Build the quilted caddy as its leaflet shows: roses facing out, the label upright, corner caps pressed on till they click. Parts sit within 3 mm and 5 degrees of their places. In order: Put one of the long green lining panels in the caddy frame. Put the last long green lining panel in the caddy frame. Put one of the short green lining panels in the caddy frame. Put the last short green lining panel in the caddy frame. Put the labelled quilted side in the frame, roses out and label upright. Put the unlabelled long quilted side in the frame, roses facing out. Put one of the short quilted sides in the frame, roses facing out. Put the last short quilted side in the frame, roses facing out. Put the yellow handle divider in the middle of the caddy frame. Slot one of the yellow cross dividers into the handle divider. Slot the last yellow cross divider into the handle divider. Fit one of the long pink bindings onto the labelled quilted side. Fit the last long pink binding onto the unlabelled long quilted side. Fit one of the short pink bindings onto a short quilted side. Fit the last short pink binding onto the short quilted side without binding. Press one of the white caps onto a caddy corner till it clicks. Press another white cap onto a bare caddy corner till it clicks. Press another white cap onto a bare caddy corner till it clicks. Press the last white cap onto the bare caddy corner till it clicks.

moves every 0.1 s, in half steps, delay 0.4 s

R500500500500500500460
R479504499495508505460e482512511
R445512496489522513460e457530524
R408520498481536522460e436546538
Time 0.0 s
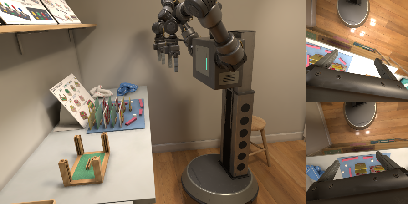C521 R510568612500600500517500402110e533473669 L524567542500600500517500402110e549488483

R383524502476546527460
R364520511469552533460e448550547
R348512520465560538460e448560560
R341502532459564540473e455564570
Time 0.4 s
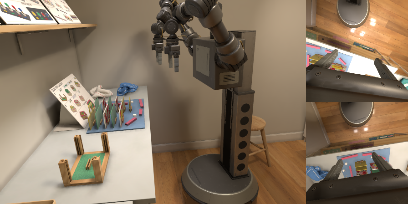C521 R502570611492600494505494400073e527477673 L524567542500600500517500402110e549488483

R338494543455566541500e465562571
R343484554451562542500e470574582
R352474560447560541500e476582589
R365462567440556541500e488582594
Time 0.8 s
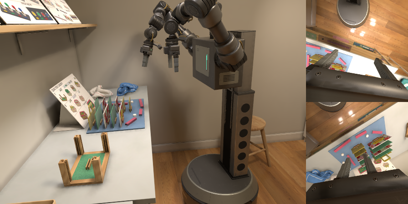C521 R474573614465592481472470409026e516488684 L524567542500600500517500402110e549488483

R378452570436552540500
R394440568432546539500
R411432563427536538500
R429422558423528537500
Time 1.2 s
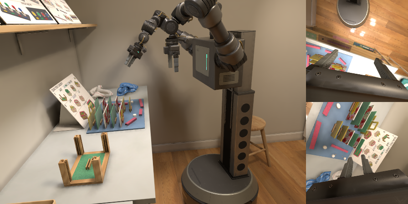C521 R445569625435570472454434441026e512503700 L524567542500600500517500402110e549488483

R443414559419520536500
R461406556416512535500e537592575
R476402558416506535500e535586561
R491396560419504536500e531574548
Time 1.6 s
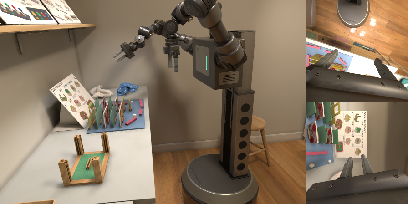C521 R427557638413537467464407491026e514520717 L524567542500600500517500402110e549488483

R502392568419504536500e524568537
R512392575419502538500e517554526
R523390585418504541500
R536394590418502543500
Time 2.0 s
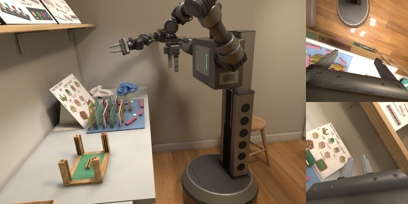C521 R421541647407502463482409538026e519532727 L524567542500600500517500402110e549488483

R547396591421502544500
R559402590424498547500
R570410585429496550500
R576422577435494551500
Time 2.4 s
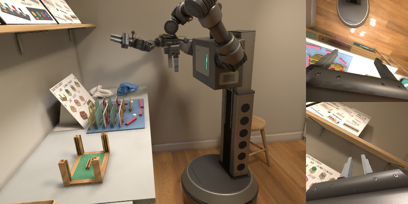C521 R425519664412458477504446584026e523545733 L524567542500600500517500402110e549488483

R579434572441492549500e466540472
R577448562446490545500e464554474
R569462556453490540500e470576473
R565470551456490539500e471588468
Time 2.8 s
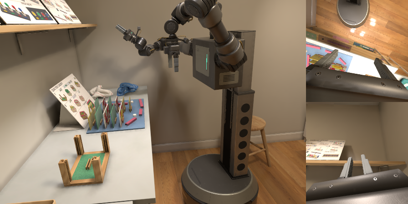C521 R437502681430429502511493599026e519551730 L524567542500600500517500402110e549488483

R567478557455490539500e467602455
R572484561451488542500e464602443
R575494571443486544500e460602428
R577508579436482546500e453596409
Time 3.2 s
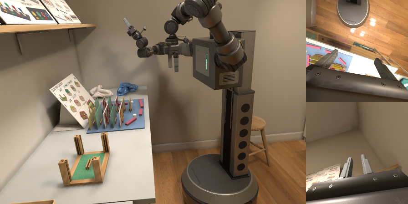C521 R451493692450417524501527596026e514563726 L524567542500600500517500402110e549488483

R575528588428480548500e447594388
R568544585428478548500e448580373
R559558582426478549500e447566355
R549570576426478549500e447546340
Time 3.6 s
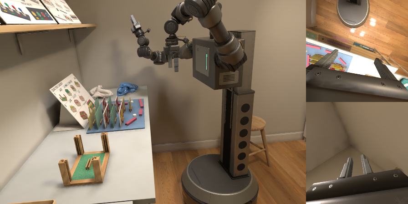C521 R464492705469419550480557580026e507582713 L524567542500600500518500402110e549488483

R541582570426478549500e450526327
R533590562427478551500e455506317
R527596553427480553500e462476318
R521602548427484553500e467450331
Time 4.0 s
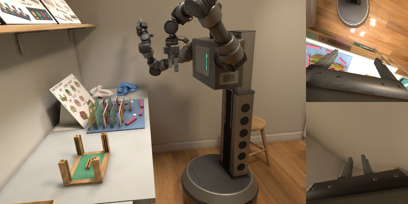C521 R475500719480439576454575548026e499593696 L524567542500600500517500402110e549488483

R518608543430488554500e475426345
R513612540430492554500e481404360
R511614532430496554500e486390392
R513614526428500555500e487380427
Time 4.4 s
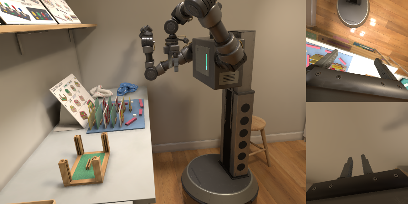C521 R481520732482479596422563499026e489593655 L524567542500600500517500402110e549488483

R518618522427508553500e488382462
R524618519427516551500e490378484
R531618515426524547500e492372502
R537614507427530544500e499360521
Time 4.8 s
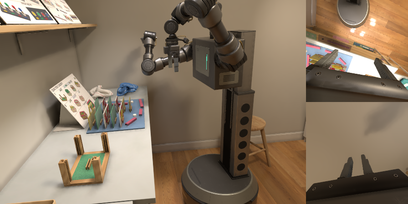C521 R484541739478517596406524474026e486574634 L524567542500600500517500402110e549488483

R548610500429536537500e503366536
R556606493430542531500e507376558
R565600487431548527500e515376573
R570592481431552520500e517394589
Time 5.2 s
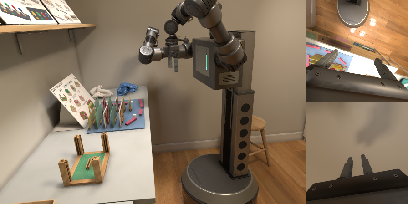C521 R489564742479554582402482487026e485550633 L524567542500600500517500402110e549488483

R574584474432556516500e520410600
R577572469434556509500e526422607
R573560464439554506500e529436602
R569546463447550502500e529452594
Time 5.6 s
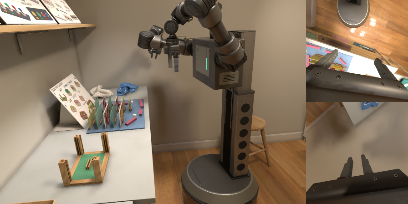C521 R499582740485580559409466523026e486532642 L524567542500600500517500402110e549488483

R561534465454544498500e534450582
R553524467460538496500e536456573
R537514476472528495500e526474551
R520506489
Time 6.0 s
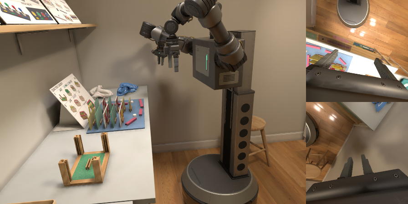C521 R515596733496598520430483570026e492515666 L524567542500600500517500402110e549488483

R503500497496504499500
R499500498
hold
B500500501
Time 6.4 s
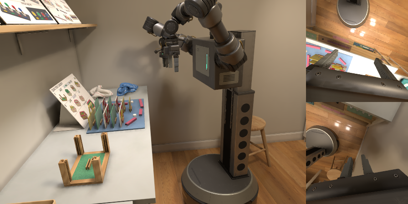C521 R523600728500600500445500584026e497509676 L524567542500600500517500402110e549488483

B502500505
B505500514
B509500524
R495500497 B513500534
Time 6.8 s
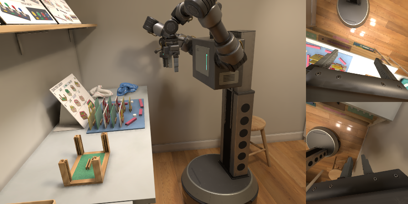C521 R523600728500600500446500584026e497509676 L524567542500600500518500402110e549488483

L499500496 B516501544
R497500497 B519501553
L501500498 B522501560
R499498496 B524501565
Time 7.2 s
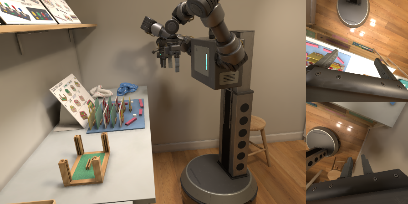C521 R512600723500600500441500581026e489509669 L524567537500600500523500403110e553488480

B526502572
R499498498502498499500 B528502578
R501498498 L501500498 B530502581
B531502583
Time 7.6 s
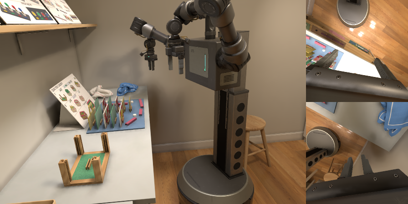C521 R483600703500600500428500570026e470509647 L527567522500600500539500408110e564488470

R499500498 B532503586
B532503588
B532503585
B531503582
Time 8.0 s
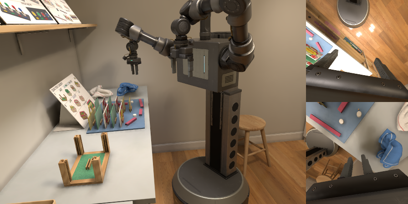C521 R451600669500600500414500551026e451509611 L533567502500600500559500419110e582488461

B530502580
B528502575
B526502571
B524502567
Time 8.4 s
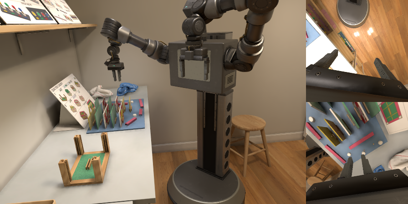C521 R424600624500600500404500528026e439509568 L546567483500600500577500436110e603488455

R502498501 B521502557
B519501549
B515501541
R499500504 B512501532
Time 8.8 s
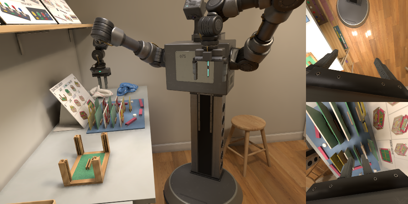C521 R411600583500600500400500508026e437509531 L559567471500600500588500453110e621488455

R499500504 B508501523
B505501513
R499500504 L499500502
hold
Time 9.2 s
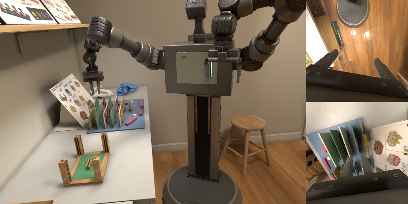C521 R408600558500600500400500496026e440509510 L569567464500600500593500464110e632488456

hold
hold
hold
R501518502 B500500500
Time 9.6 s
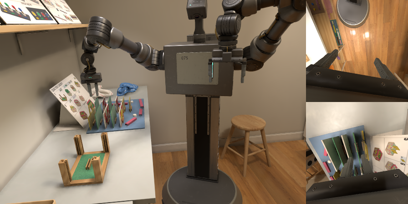C521 R407600554500600500400500493026e440509506 L570567463500600500594500467110e633488456

R502538506
R501558510500502500500
R501566510
R501572510
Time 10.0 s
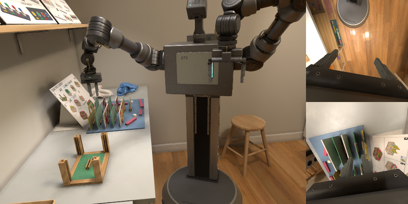C521 R407601554500600500400500493026e439509506 L570567463500600500594500467110e633488456

R502572508
R502568508500502500500
R501564504
R501552504
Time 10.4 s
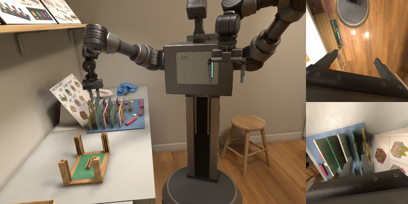C521 R407613556500600500400500494026e433519506 L570567464500600500594500467110e633488456

R500538500
hold
R500506500
hold
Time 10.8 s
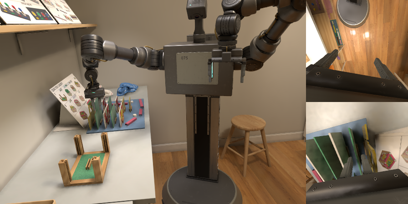C521 R407626557500600500400500495026e428529507 L570567464500600500594500467110e633488456

hold
hold
R502498499500500500474
R502498499
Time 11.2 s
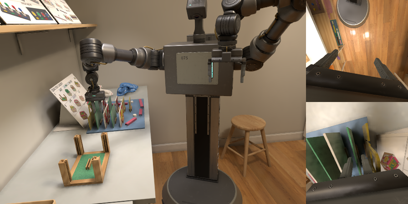C521 R407628557500600500400500495026e427531507 L570567463500600500594500467110e633488456

hold
hold
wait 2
R498490501
R498470501
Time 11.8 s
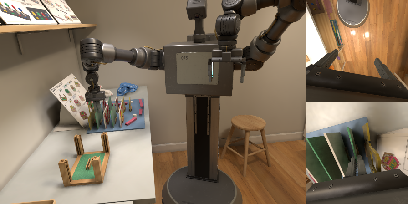C521 R408628557500600500400500495003e427531507 L570567463500600500594500467110e633488456

R498440501
R498414501
R499408496e536424505
R500418492
R501436471
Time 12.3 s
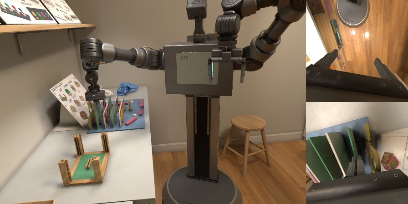C521 R408626557501600500400501495003e428529507 L570567463500600500594500467110e633488456

R499454440
R499468409
R498480393
R500486384
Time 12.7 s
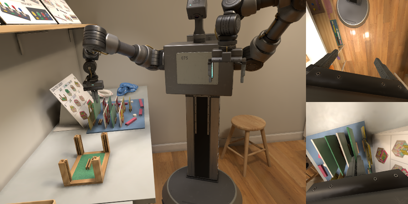C521 R408610557499600500400499495003e434516507 L570567464500600500594500467110e633488456

R500490382
R500490382
R500490382
R500488382e549490481
